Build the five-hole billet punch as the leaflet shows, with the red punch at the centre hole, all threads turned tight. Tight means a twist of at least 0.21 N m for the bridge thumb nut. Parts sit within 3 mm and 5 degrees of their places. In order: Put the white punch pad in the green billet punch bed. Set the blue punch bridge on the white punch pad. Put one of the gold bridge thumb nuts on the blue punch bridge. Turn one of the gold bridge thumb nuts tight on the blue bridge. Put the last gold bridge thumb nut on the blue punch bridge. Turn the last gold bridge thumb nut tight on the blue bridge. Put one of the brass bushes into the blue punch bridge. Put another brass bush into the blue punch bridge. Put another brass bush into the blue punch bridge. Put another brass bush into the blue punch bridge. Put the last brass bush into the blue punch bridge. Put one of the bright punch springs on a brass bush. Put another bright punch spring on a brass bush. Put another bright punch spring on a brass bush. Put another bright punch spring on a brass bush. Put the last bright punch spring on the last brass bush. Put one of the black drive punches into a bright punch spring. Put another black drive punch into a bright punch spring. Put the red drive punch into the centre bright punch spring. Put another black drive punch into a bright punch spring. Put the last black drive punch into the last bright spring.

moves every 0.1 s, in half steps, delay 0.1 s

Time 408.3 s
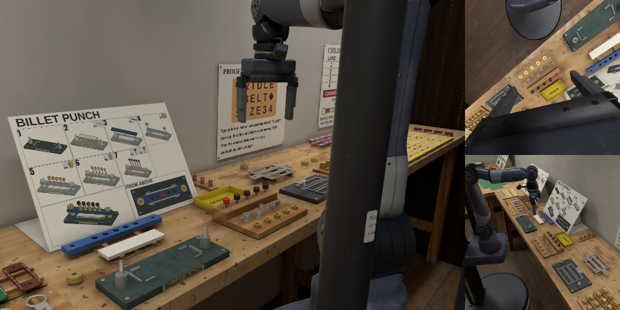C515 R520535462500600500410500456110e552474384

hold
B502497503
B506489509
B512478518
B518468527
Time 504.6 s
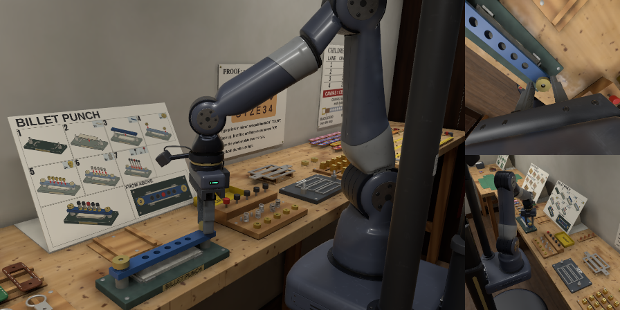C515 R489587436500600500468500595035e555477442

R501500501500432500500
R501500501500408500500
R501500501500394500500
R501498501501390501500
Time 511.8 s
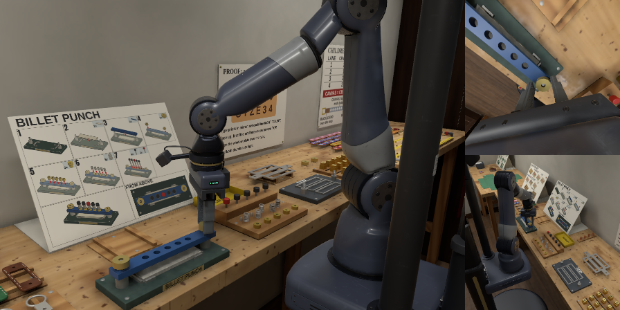C515 R489587436500600501468499595035e555477442

R501500501500446500500
R501500501500418500500
R501500501500398500500
R501498501500392500500
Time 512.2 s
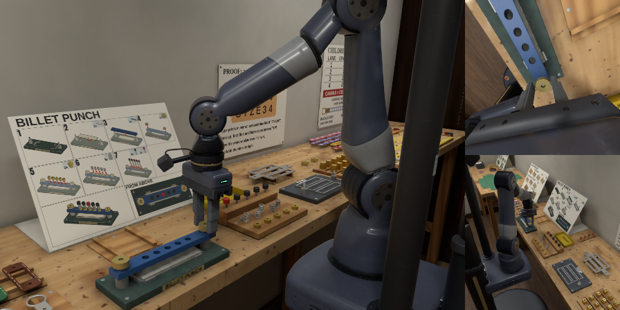C515 R489587436500600500422499563035e555477442

R501498501500390500500
R501498501500388500500
R501500501500390500500
R501500501500390500500
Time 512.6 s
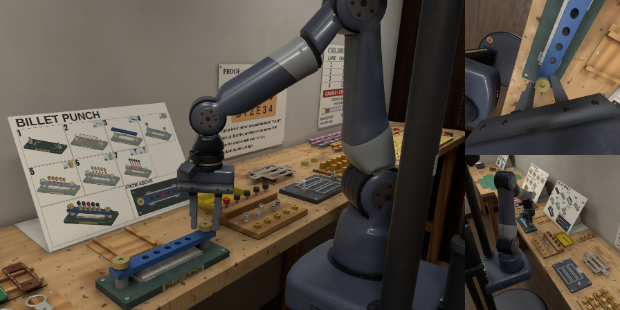C515 R489587436500600500401500484035e555477442

R501500501500390500500
R501498501500388500500
R501498501500390500500
R501498501500390500500
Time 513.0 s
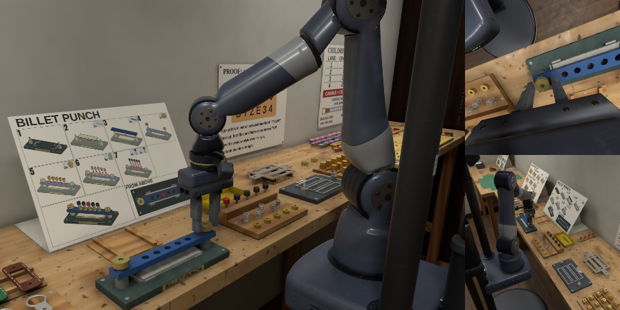C515 R489587436500600500446500416035e555477442

R501500501500392500500
R501500501500390500500
R501500501501390501500
R501498501501388501500
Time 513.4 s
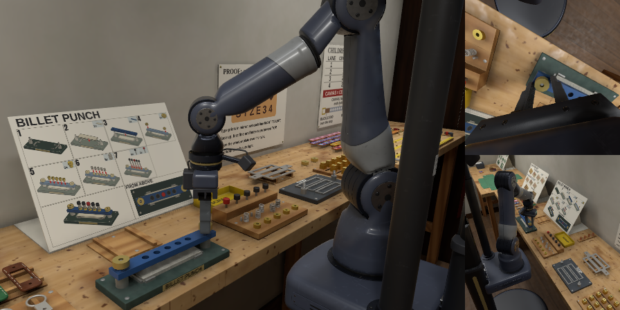C515 R489588436500600500525500403035e555477442

R503498500500392500500
R501498501500390500500
R501500501500388500500
R501500501501390501500
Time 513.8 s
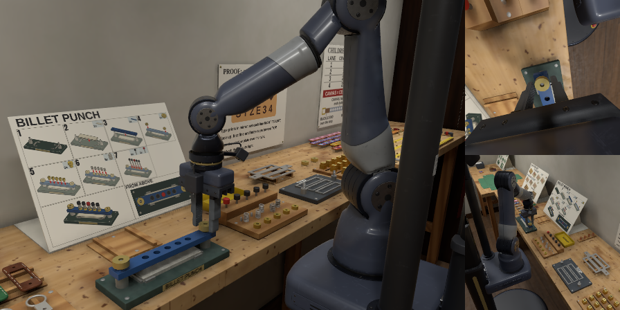C515 R489587436500600500589500454035e555477442

R501500501501392501500
R501498501500390500500
R501498501500390500500
R501500501500390500500
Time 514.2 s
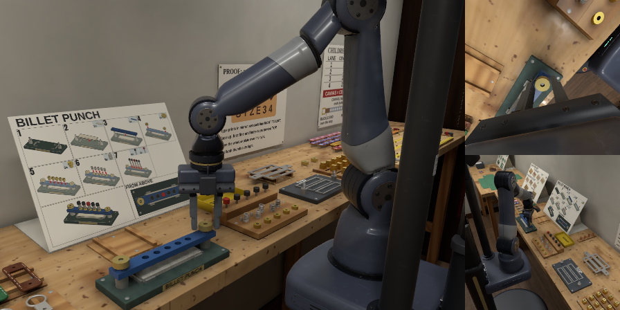C515 R489587436500600500594500534035e555477442

R501500501501394501500
R501498501501408501500
R503498500500428500500
R500500500500460500500
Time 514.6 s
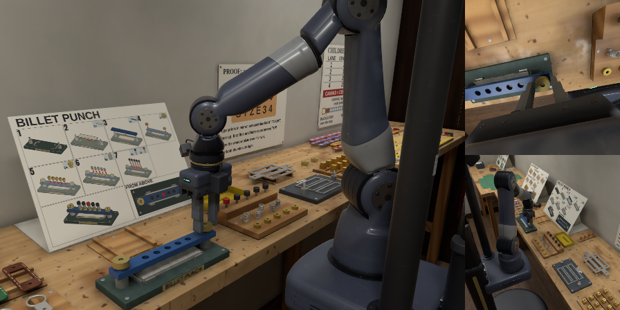C515 R489587436500600500551500586035e555477442

R500500500
hold
R501498501500502500465
hold
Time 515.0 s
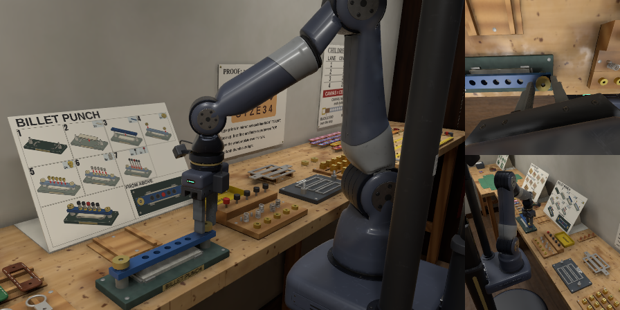C515 R489587436500600501546500589035e555477442

hold
hold
R501500499499504501500
R501500499499524501500
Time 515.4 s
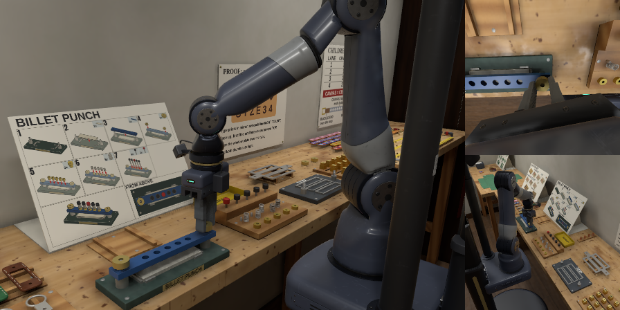C515 R489587437500600501548500588026e555477442

R501500499500548500500
R501500499499578499500
R501500499497600500500
R501500499499610501500
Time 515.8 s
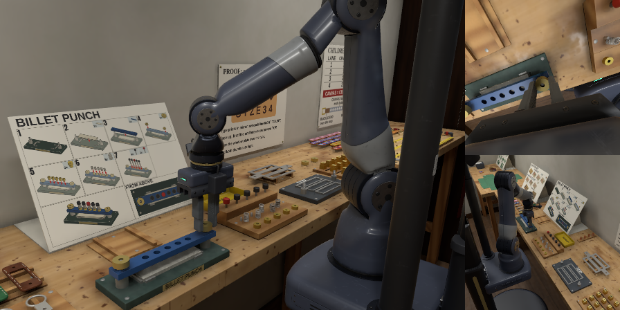C515 R489587437500600501586500551026e555477442

R501500499499610501500
R501500499499612501500
R501500499499612501500
R501500499499614501500
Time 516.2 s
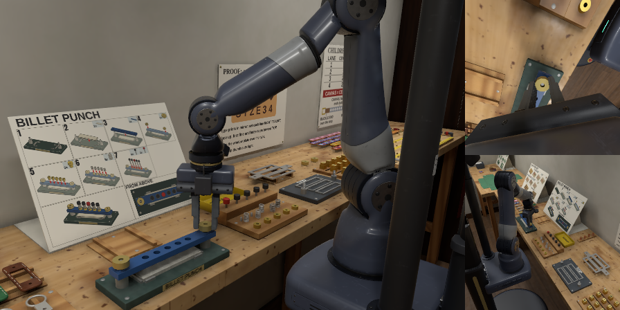C515 R489587437500600501596500472026e555477442

R501500499499614501500
R501498499499612501500
R501498499499612501500
R501498499499612501500
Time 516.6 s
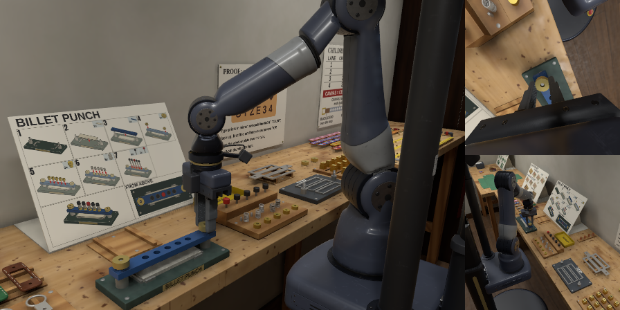C515 R489587437501600501543500410026e555477442

R501498499499612501500
R501498499499612501500
R501498499499612501500
R501498499499614501500
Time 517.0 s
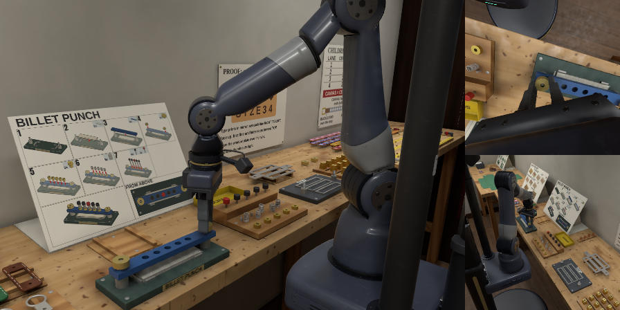C515 R489588437501600500462500408026e555477442

R501498499499612501500
R501498499499614501500
R501498499499612501500
R501498499499612501500
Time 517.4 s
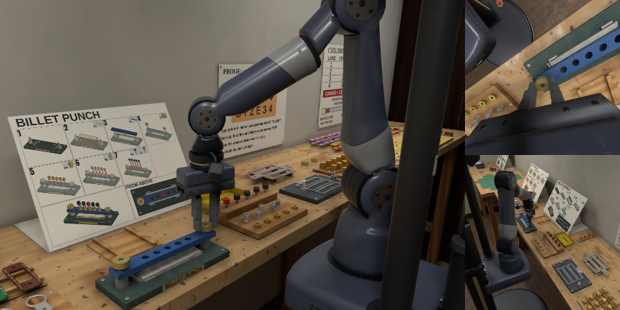C515 R489588437501600500406500466026e555477442

R501498499499612501500
R501498499499614501500
R501498499499610501500
R501498499499612501500
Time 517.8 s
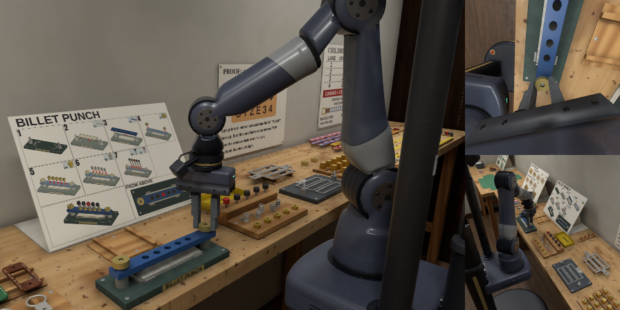C515 R489588437500600500412500547026e555477442

R501498499499608501500
R501498499499590501500
R501498499500566500500
R501498499500540500500
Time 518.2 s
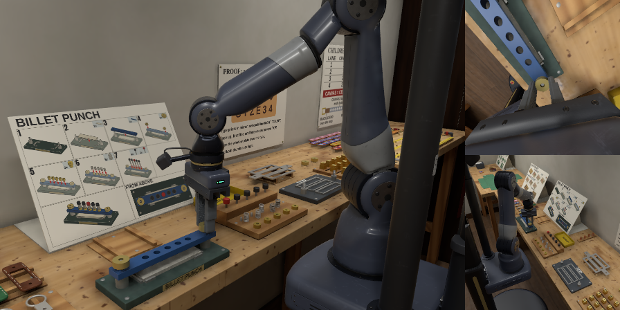C515 R489588437500600500457500590026e555477442

hold
hold
R503498500499506501512
hold
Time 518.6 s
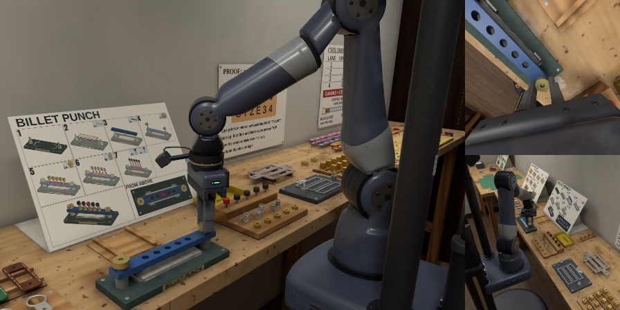C515 R489588437500600500463500593026e555477442

R503498500500504500500
hold
hold
hold
hold
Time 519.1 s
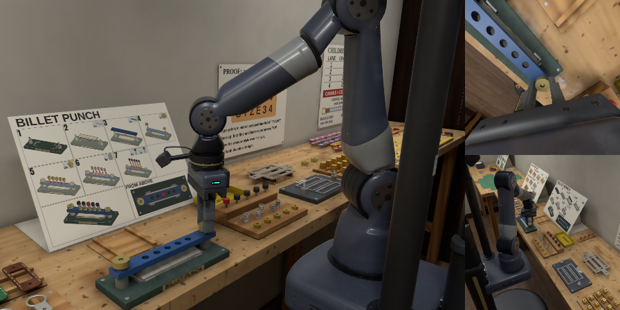C515 R489588436500600500463500593037e555477442

hold
R501496501
R501486501
R501472501500496500500
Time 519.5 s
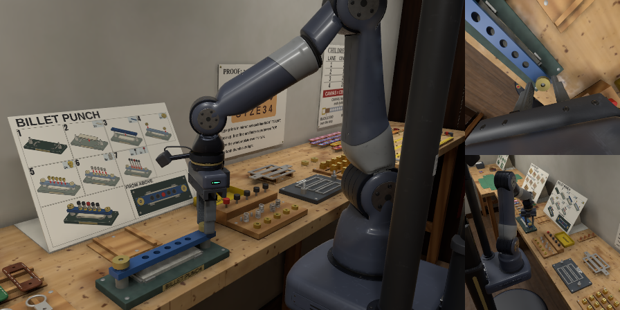C515 R489587436500600500464500593038e556477442

R509464508500472500500
R516464515500444500489
R525480520500422500500
R526498521500410500500
